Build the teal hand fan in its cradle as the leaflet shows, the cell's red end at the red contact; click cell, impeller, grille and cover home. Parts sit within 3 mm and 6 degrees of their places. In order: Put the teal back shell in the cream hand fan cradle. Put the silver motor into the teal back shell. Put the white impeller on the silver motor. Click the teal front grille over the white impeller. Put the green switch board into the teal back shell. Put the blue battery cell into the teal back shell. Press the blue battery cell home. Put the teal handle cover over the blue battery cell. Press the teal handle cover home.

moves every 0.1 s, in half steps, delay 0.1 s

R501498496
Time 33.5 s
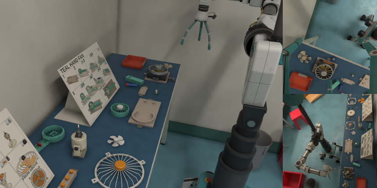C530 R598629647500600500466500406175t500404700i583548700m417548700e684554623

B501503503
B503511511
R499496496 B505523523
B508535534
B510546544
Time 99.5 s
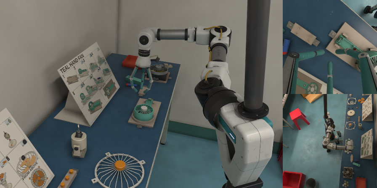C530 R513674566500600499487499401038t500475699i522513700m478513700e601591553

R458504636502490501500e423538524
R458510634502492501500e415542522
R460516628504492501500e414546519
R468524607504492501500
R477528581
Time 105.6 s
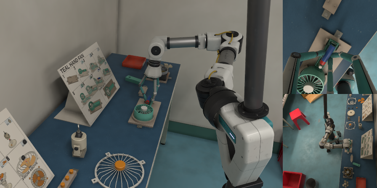C530 R527681550500600500597500477009t500479699i504504699m495504699e616594549

hold
R504500499
R506504502500498500500
R506508502
R504512501
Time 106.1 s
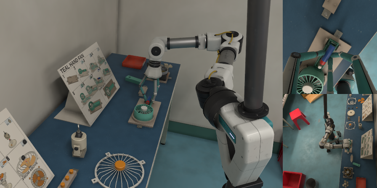C530 R527682550500600500598500478009t500479699i504504699m495504699e616594549

R502514499
R502514499
hold
hold
hold
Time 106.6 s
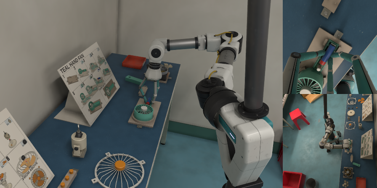C530 R527684550500600500598500479010t500479699i504504699m495504699e616595549

Rt500509498i491493496m508494497
Rt500503499i497498499m503498499
Rt500499500i501500500m499500500
Rt500499500i501501500m499501500
Rt500499500i502501500m498501500
Rt500498500i503501501m498501500
Rt500494500i508504501m493504500
Rt500492500i517508501m484508501
Rt500496500i520510501m482509501
Rt500501500i519509501
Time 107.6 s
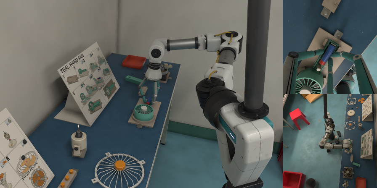C530 R527684550500600500598500479031t500470700i514509698m484510699e616595549

Rt500504500i506503500m498501500
R501488498t500504500i497498500m503498500
R501478498t500504500i494497500
R502470499t500503500
R502468499e502502501
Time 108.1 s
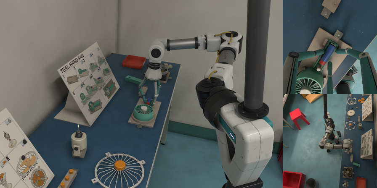C530 R527684550500600500598500479038t500474700i523513699m479513699e616594549

R499474498
R492484498
hold
hold
hold
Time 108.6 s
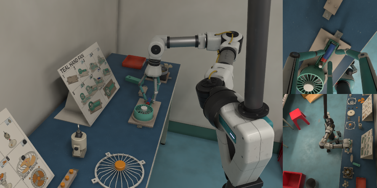C530 R526680550500600500598500479035t500476699i521512699m479512699e616594549

Rt500503500i498499500m502499500
Rt500508500i493496500m507496500
Rt500507500i494497500m506496500
Rt500512496i485491495m515491495
Rt500502500i499499500m501499500
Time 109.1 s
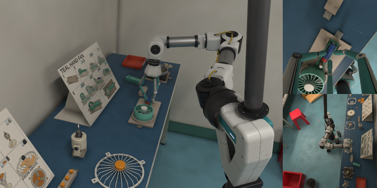C530 R526680550500600500598500479021t500484699i515509699m485509699e616594549

Rt500502501i498499501m502499501
Rt500511497i486492495m514492495
Rt500500501i500500501m500500501
R501498498t500507498i491495497m509495497
R501502498t500495502i506504503m494504503
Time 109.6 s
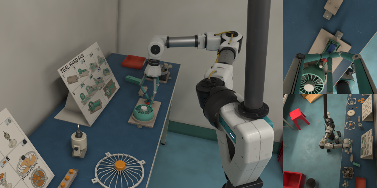C530 R526680550500600500598500479000t500493697i505503697m495502697e616594549

R501508498
R502514499i505503502
R502518499
R502520499m497500501
R501522498m497500501
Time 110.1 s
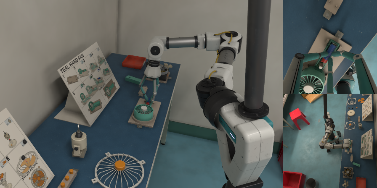C530 R526681550500600500598500478011t500488699i510507699m490507699e615595550

Ri501499500
R502510499t500500501m498499500
R502504499i500497499m501497499
R502498499t500505499i493494498m508493497
R502496499t500507498i492493497m509493497
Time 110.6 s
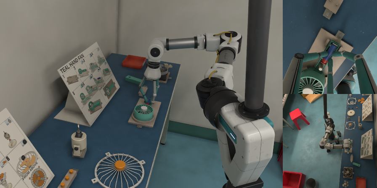C530 R526683550500600500598500478014t500486700i510508699m488508700e615595550

R502494499t500507497
Rm507493497
Rt500506498
R502496499t500506499i495494498
Rt500505499i496495498
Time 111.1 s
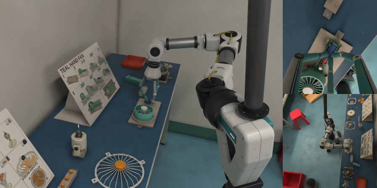C530 R526682550500600500598500479006t500489698i506506698m494506699e615595550

Rt500504499i498496499m503496498
Rt500502499i500498499m501497499
R499498502500502500500t500501500i501499500m500498500
R496484515500512500500t500499500i503500500m498500500
R491470533500526500500t500496501i506502501m494502501
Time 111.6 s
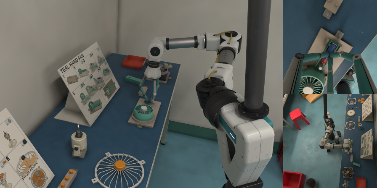C530 R526682550500600500598500478004t500490698i506505698m494505698e615594550

R481462561500546500500t500493501i509504502m492503501e479500509
R475460582500564500500t500496501i506503501m494503501e470500512
R470468600502578501500t500493501i508504501m492504501e458500515
R466474607502584501500t500489500i510506500m489506500e450498517
R465480611502588501500t500484500i513508500m486508500e445500518
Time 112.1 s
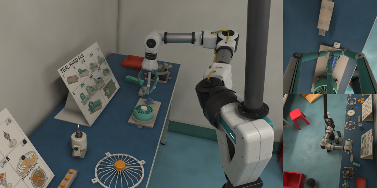C530 R522676564500600500584500445025t500481700i516509699m484509699e611594551

R465484611502588501500t500486500i512507500m487507500e438504520
R464488613502588501500
R466492613502588501500
R466494613502588501500m499501500
R466496613502588501500
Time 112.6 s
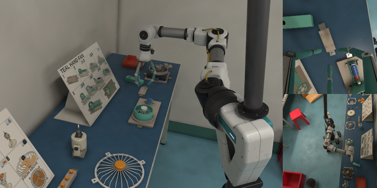C530 R515674586501600500539499408057t500465700i530517699m469517699e600594554

R464498613502588501500
R464502613502588501500e410538518
R465504611501586502500e403546519
R468510607502584501500e399554513
R472516592504572501500
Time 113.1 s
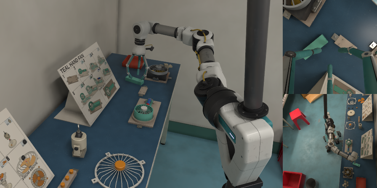C530 R507674608500600499482499402057t500465700i530517699m469518699e585598558

R478522571502558501500
R488518544502538501500
hold
hold
hold
